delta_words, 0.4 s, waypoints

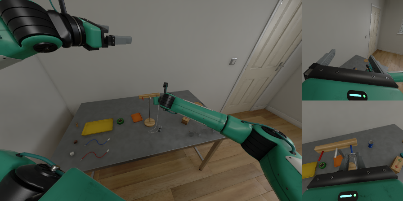R 55 408 597, -15 51 85, 98 0 18, 23. L -124 13 428, 57 7 82, 78 26 -57, 110. Camera 712, 0 58 82, 100 0 0

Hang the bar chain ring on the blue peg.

R left 6 down 5 away 26 close 23 L right 0 tipaway 0
